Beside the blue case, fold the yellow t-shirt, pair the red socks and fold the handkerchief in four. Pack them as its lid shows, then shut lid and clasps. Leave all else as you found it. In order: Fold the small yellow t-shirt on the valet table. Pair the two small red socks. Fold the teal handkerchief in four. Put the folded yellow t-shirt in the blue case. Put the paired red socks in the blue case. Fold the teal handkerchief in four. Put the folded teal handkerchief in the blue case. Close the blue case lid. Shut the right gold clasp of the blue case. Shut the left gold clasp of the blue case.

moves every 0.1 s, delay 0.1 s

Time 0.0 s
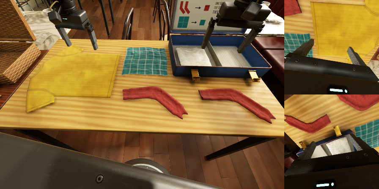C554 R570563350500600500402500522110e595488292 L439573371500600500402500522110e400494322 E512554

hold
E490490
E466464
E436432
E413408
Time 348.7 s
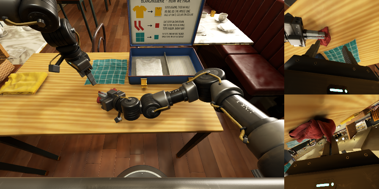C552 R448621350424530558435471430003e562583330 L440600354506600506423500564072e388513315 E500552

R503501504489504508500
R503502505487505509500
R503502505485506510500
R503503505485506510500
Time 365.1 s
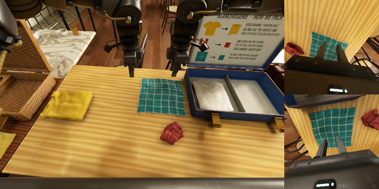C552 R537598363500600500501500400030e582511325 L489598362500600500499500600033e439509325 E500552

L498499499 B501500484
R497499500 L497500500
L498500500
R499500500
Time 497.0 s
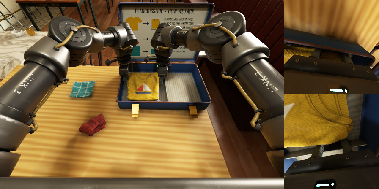C552 R528634386503600500502500600050e555542334 L477634387496600500503500600050e451545335 E500552

R494497500 L507497500
R494498500 L506498500
R495498500 L505498499
R500495500500501499500 L499494500
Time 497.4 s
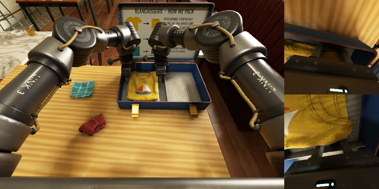C552 R526633386503600500502500600050e552542334 L480633387496600500503500600050e453545334 E500552

R505489500 L494488500
R507476499500500500500 L492476500
R506462498 L494464498
R502452492 L498453492e488462496
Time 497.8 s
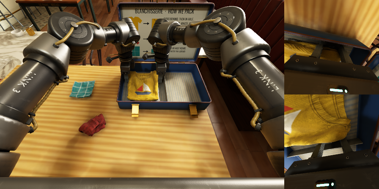C552 R527628386504600500503500600050e554538333 L478628387496600500503500600050e452541334 E500552

R499450485 L501450485e485456493
R499457482 L500456482e483463493
R500466481 L499465481e483472494
R501471482 L498471482e484474493
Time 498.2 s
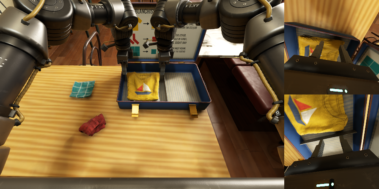C552 R527609381504600500503499600050e559523331 L478609383496600501503499600050e445525332 E500552

R500474484 L498474484e487475492
R500483489 L499483489
R500493495
L500500499
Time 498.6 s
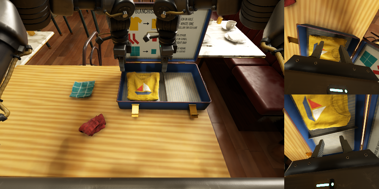C552 R527599375504600500503500600050e564515328 L477599376496600501503499600050e440516330 E500552

hold
hold
R500499502500501500500 L503500484500496499505e490493497
R500499504500503500497 L505501469500493499510e481489496
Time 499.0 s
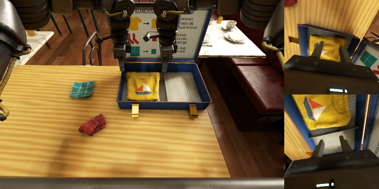C552 R527599374504600500503500600050e564515328 L477599376496600500503500600050e440516329 E500552

R498500506500505500500 L506501462500491499500e479492497
R497501506500506500500 L507502463500491499504e482496498
R496502506500506500500 L510502466500492499500e489496498
R495501506501507501497 L512501468499493499504e496492496
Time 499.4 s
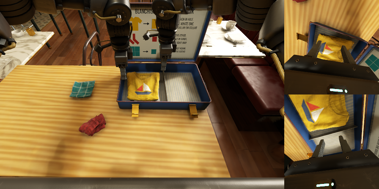C552 R527599377504600499510500599047e561517329 L480599360498600501490499599064e431512328 E500552

R494501505501508501500 L514501469499493499500e501492496
R493501504500508501497 L514502471499493500504
R490501504500509500500 L516501474500494499500
R487501504500510500497e484502499 L517501475500494499503
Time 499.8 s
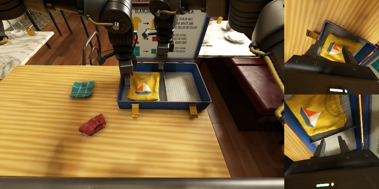C552 R524599379502600500520500598041e558518329 L485600350498600500481500598072e432510327 E500552

R484501504501512500500e483503499 L519502476500494499500
R482501504501513501496e481504499 L521501477500495500500
R479502505501515501500e476507498 L524501478499496500500
R476503506500516501496e471508496 L525501480499496499505
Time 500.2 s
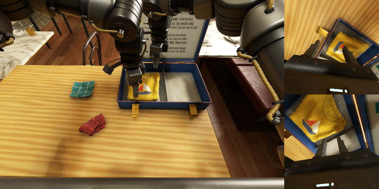C552 R518600381502600500536500593034e551520329 L493600339499600500473499596075e436510327 E500552

R473503506500516501500 L526501482500496499500
R472502506501516501500 L524500484500496499500
R482501504501511501500 L517500490
R493500501 L507500496500499500500
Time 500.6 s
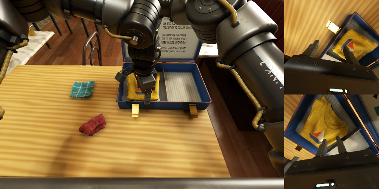C552 R508601383500600500556500583030e537524327 L503601332500600500467500594080e445511327 E500552

R500500501
hold
hold
B500500501
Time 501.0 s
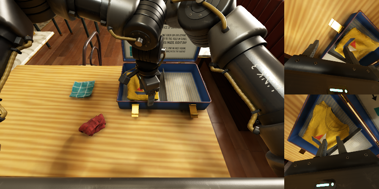C552 R506601384500600500559500580030e535526327 L505601331500600500466500594080e446511327 E500552

B500500507
B500500519
L499500500 B500500533
R497499499 B500500546
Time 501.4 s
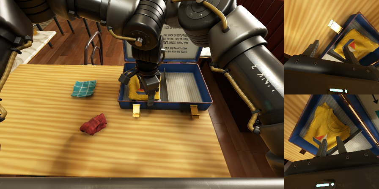C552 R506601384500600500559500581030e535526327 L504601331500600500466500594080e446511327 E500552

L497500500 B500500556
R498500499 B500500566
R499500500 L499500499 B500500572
B500500576
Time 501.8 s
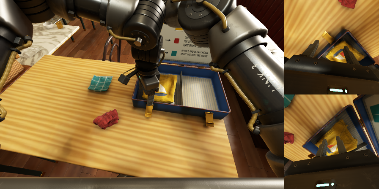C552 R505601383500600500559500581030e535526327 L504601331500600500466500594080e446511327 E500552

B500500577
B500500575
B500500573
B500500566
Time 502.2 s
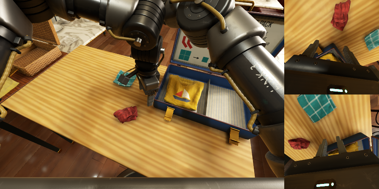C552 R505601384500600500559500581030e535526326 L504601331500600500466500594080e446511327 E500552

B500500557
B500500547
B500500535
R502500500 B500500522
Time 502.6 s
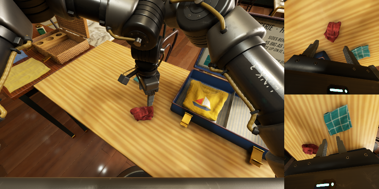C552 R505601384500600500559500581030e535526327 L504601331500600500466500594080e446511327 E500552

L502500500
R503500500
L502500500
hold
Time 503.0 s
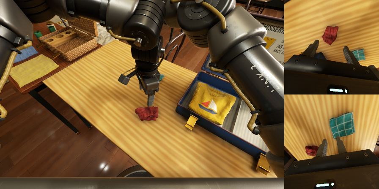C552 R506601384500600500559500581030e535526327 L504601331500600500466500594080e446511327 E500552

hold
R499501500 L499501500
R500508500 L500508500
R501516499 L501516500500501500500
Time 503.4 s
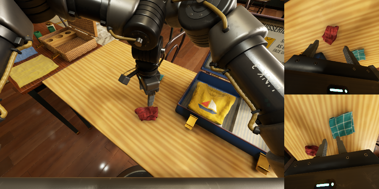C552 R506601384500600500559500581030e535526327 L505601331500600500466500594080e446511327 E500552

R501523499 L502523500
R501528500 L502527500500502500500
R501531500 L502531500
R501534499500501500500 L501533500500502500500
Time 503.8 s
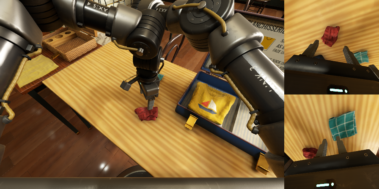C552 R506610383500600500559500581030e537530329 L505610331500600500468500595080e448517329 E500552

R501535499 L501534500500502500500
R501534499 L502533500500502500500e507521505
R500532499 L502532500
R500529499 L501529500500501500500
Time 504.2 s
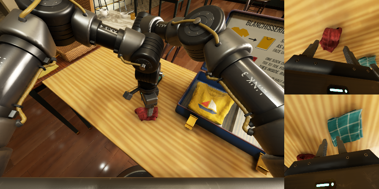C552 R507624383500600500560500580030e539539331 L506624331500600500470500596080e451527332 E500552

R500525499 L502525499500502500500
R501520500 L501519500
R501512500 L500511500
L500504500
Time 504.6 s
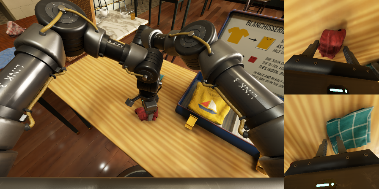C552 R507635383500600500560500580030e538546331 L506635331500600499473501596080e453535333 E500552

hold
hold
hold
R500500500
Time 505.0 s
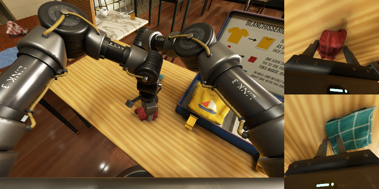C552 R507636383500600500560500580030e538547331 L506636331500600500472500596080e453536333 E500552

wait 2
R500502500 L500501500
R500503500 L500502500
R500503500 L500503500
R500502500 L500503500
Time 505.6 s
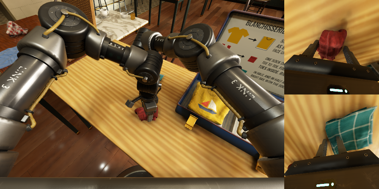C552 R507637383500600500560500580030e538548331 L506636331500600500472500596080e453537333 E500552

R500503500 L500503499
R500503500 L500503499
R500503500500500500497 L500503500500500500491
R500503500
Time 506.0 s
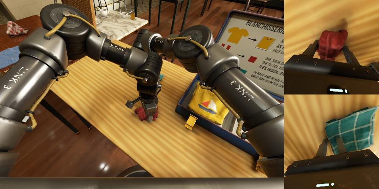C552 R507638383500600500560500580030e538549331 L506637331500600500472500596080e453538333 E500552

R500503500500500500494 L500501500500500500483
R500504500
R501503501500500500497 L500500500500500500491
L500501500
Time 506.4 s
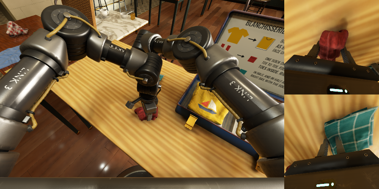C552 R507638384500600501560500580024e537549331 L506638331500600500472500596063e453538334 E500552

R501503501499500500497 L500502500500500500490
R501504501 L500503500
R501503501499500500497 L500503500500500500492
hold
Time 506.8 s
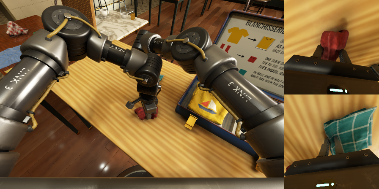C552 R507638384500600500560500580019e537550331 L506638331500600500472500596045e453539334 E500552

R501504501500500500496 L500503501500500500492
hold
R502503502500500500496 L499503501500500500490
hold
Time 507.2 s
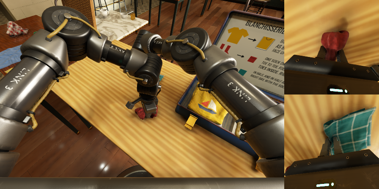C552 R508638385500600501560499580013e537550331 L506638331500600500472500596030e453539334 E500552

R501504502499500500497 L500503501500500500490
R501504501 L500503501500500500490
R501504502 L499503501500500500492
R502504502 L499503501500500500492
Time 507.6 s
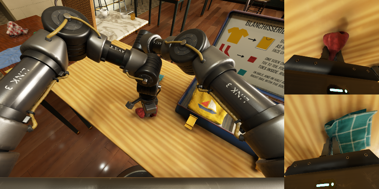C552 R508638385500600500560500580007e536551331 L506638331500600500473500596015e453539334 E500552

R502504502 L500503501500500501493
R502504502500500500500 L500503501500500501493
R501503501 L500503501500500500493
hold
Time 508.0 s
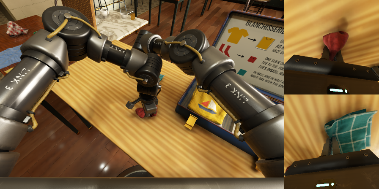C552 R508638386500600500560500580007e536551331 L506638331500600500473500596013e454539334 E500552

hold
hold
R501504500
hold
hold
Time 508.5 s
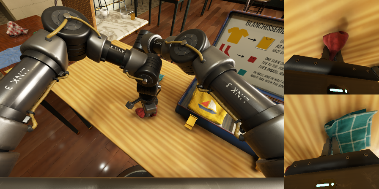C552 R509638386500600500560500580007e536551331 L506638331500600500473500596013e453539334 E500552

R502494501 L499493501
R503483502 L499483501
R503474503500500500495 L500476501500500501500
R503470502 L499474500
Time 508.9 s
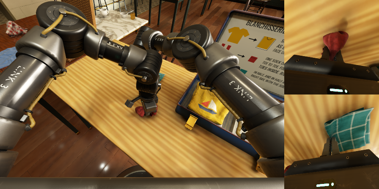C552 R509634386500600500560500580005e537548330 L506634331500600500473501596013e452536333 E500552

R505468502 L499473499
R506467503 L498472500
R508465503 L496471501
R510464501 L494471501e491477495
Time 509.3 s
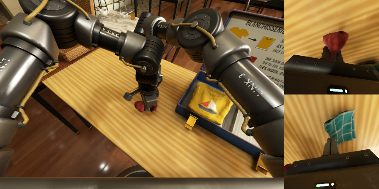C552 R512619387500600500560500580002e539537330 L505621331500600500473500596013e450526332 E500552

R510464499 L494472501e491477494
R511466497 L494475501
R511470494499499500500 L495480501
R513472492499498500500 L495482501
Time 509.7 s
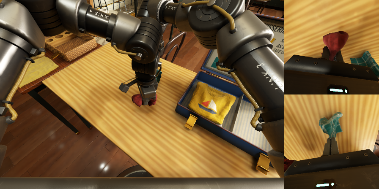C552 R516606387500600500560500580002e543528330 L503611332500600500473500596013e447519330 E500552

R514475490500497500500 L496485501
R514477489 L497488501
R508486492 L498493500
R503495497499499500500
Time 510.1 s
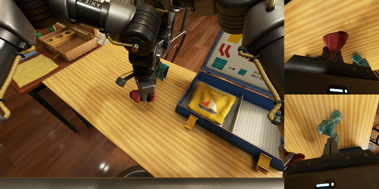C552 R521596383500600500558500582002e552518329 L501606332500600500473500596013e444515329 E500552

R500501499499499500500 L499500501
R499501500
hold
hold
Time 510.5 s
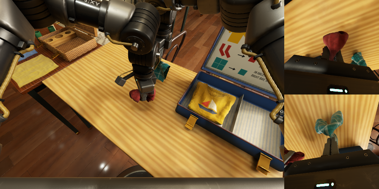C552 R521596382500600500557500582002e553517328 L501605332500600500473500596013e444515328 E500552

hold
hold
hold
hold
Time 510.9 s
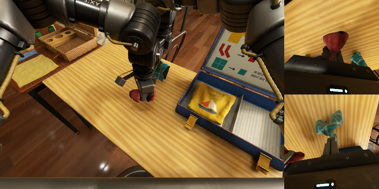C552 R521596382500600500557500582002e553517328 L501605332500600500473500596013e444515329 E500552

hold
hold
hold
hold
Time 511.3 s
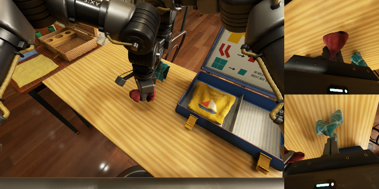C552 R521596382500600500557500582002e553517328 L501605332499600500473500596013e444515329 E500552

hold
hold
R497498502501497500500 L493498499501499500500
R493496504503494500500 L486497499
R489495505504492500500 L480495498500499500500
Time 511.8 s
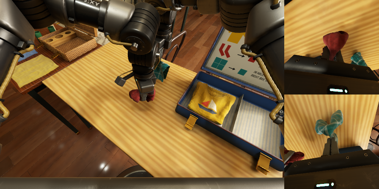C552 R521595382500600500556500583002e552517328 L500605332499600500472500596013e443514329 E500552

R488494505504490499500 L476495498
R487493506504489499500 L474494498500499500500
R486493506505488500500 L472494498500499500500e472492496
R485493507505487500500 L469493498500498500500
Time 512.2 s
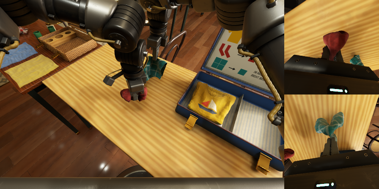C552 R516593385500600505544495590002e549515327 L491603331500600500471499596013e434513328 E500552

R484492507505486500500 L468492497
R483491508506485499500 L466492497
R482491509506485499500 L464492498499499500500
R482491509506485499500 L464492498500498500500
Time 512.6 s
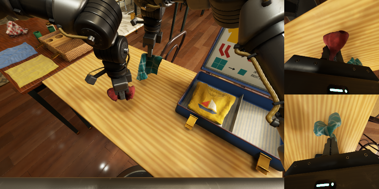C552 R510590388499599513526488596002e545514325 L478600330500600501469499595013e420510326 E500552

R482491508506484500500 L464492497500498500500
R482490508506484500500 L464492497500498500500e467490483
R482490508506485500500 L464492498e469483479
R483491508506485499500 L465492497500498501500e471486479
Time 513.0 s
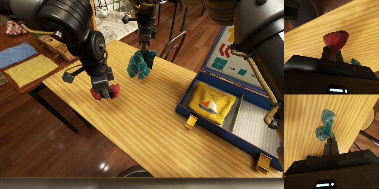C552 R502586391496598520504480598002e540512323 L463597330500600500467500594013e405508321 E500552

R483492507506486499500 L467492497e471494482
R484493507505487500500 L469493498500498500500e472499483
R485492507505488500500 L471493499e473500484
R487493506504488500500 L474495498e477500485
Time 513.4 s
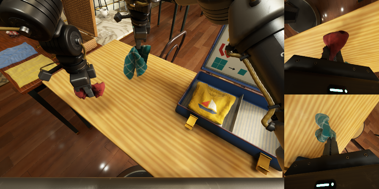C552 R495583395492596527484472595002e537511322 L449594329500600501465500594013e393505313 E500552

R488494506504489500500e494505501 L476495498500499500500
R490495505504491500500e495506502 L479495498
R491496504503493500500 L482496499500499501500
R495497502502496500500 L490497500500499501500
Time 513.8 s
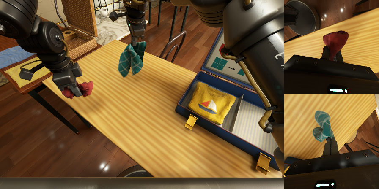C552 R490581397488594531469467589002e535513322 L439592328501600501464500593013e383505306 E500552

R498498501501498500500
hold
R501500500
hold
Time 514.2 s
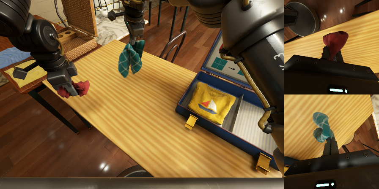C552 R488580398487594532466465587002e534513321 L436591328500600501463499593013e381505305 E500552

hold
L500500499
hold
hold
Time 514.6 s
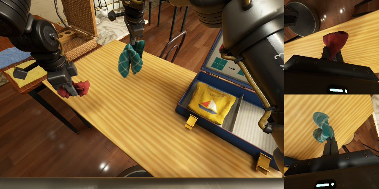C552 R489580398487594532466465587002e534513321 L436591328500600501463499593013e381505305 E500552

L500500500
hold
hold
hold
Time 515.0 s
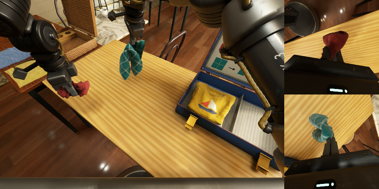C552 R489580398487594532466465587002e534513321 L436591328500600501463499593013e381505305 E500552

hold
hold
hold
hold
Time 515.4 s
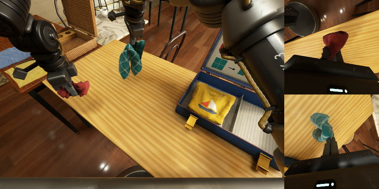C552 R489580398487594532466465587002e534513322 L436591328500600501463499593013e381505305 E500552

hold
hold
hold
hold
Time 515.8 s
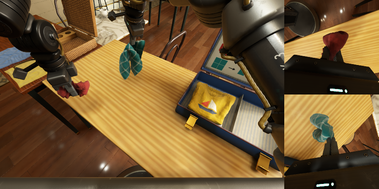C552 R489580398487594532466465587002e534513322 L436591328500600501463499593013e381505305 E500552

hold
hold
R507503486496499497500
R515507472492498494500
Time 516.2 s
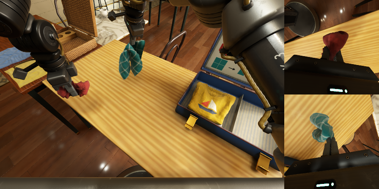C552 R489580398487594532466465587002e534513321 L436591328500600501463499593013e381505305 E500552

R518508465491497492500
R517508465491497493500
R516508467492498494500
R515509468493498495500
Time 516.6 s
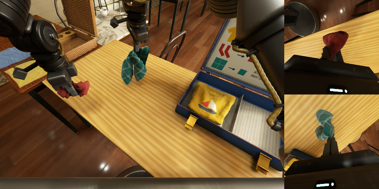C552 R495583385495598522460478589002e538507320 L436591328500600501463499593013e381505305 E500552

R513509470495498496500
R512509470497499497500
R510509472
R508509472
